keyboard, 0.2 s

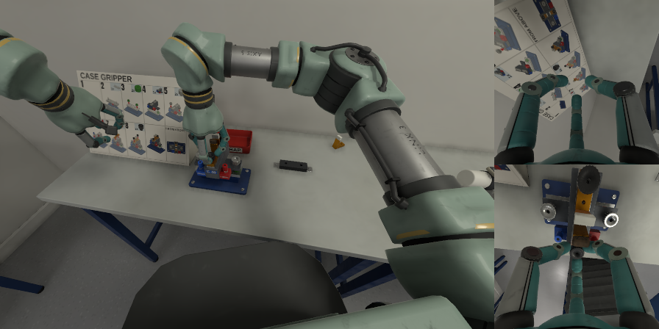R -100 334 357, 0 100 0, 84 0 -54, 23, tips 0 -19 146, 17 10 147, -17 10 146. L -368 277 390, -16 83 53, 1 54 -84, 32, tips 0 24 147, 21 -12 147, -21 -12 147. Base. Camera 495, 0 72 69, 100 0 0

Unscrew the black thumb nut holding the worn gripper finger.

R> r1 e22
